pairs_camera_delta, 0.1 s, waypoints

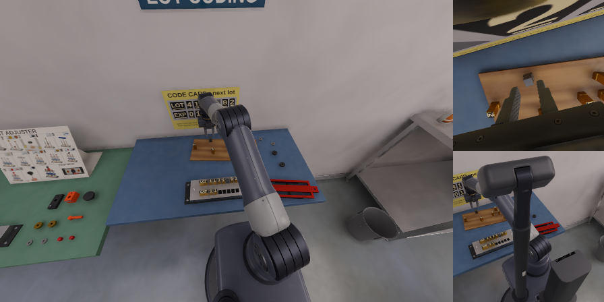R -101 -105 909, -1 64 77, 99 -11 10, 30. Base. Head -6 50. Camera 713, 0 -64 -77

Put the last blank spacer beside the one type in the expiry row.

position x=+0 y=+23 z=+28 rotation rx=-0.1 ry=-1.5 rz=-2.0 | base forward=+0 left=-1 turn_left=+0.0 | head pan=-0.5 tilt=+0.0
